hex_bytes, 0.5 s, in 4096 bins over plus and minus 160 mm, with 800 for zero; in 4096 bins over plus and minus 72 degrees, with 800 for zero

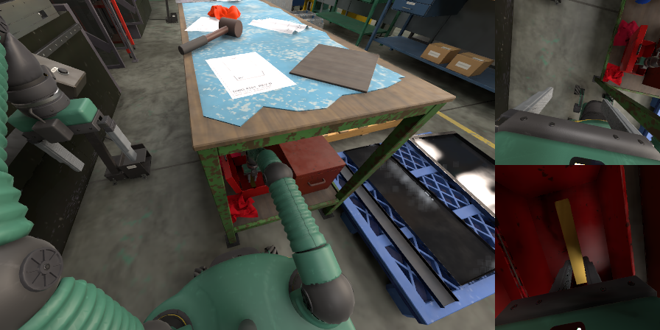R 28 868 562, 0 100 0, 97 0 26, 27. L -348 311 258, 0 100 0, 97 0 26, 110. Base. Head -15 52. Camera 918, 0 79 61, 100 0 0

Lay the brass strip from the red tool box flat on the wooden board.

88E82F409800800800FED800800800800800800000800800800800800
